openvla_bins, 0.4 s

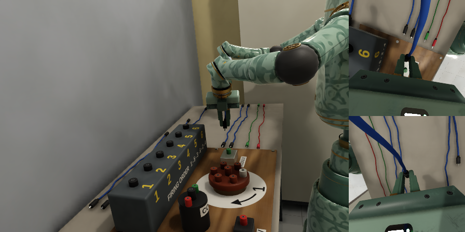R 267 -118 1341, 5 100 6, -94 2 35, 13. L 185 24 982, 17 83 52, 96 -3 -27, 13. Base. Camera 1266, -14 -95 -29

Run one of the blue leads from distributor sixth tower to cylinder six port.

128 128 128 128 128 128 0 128 128 128 128 128 128 0 132 140 132
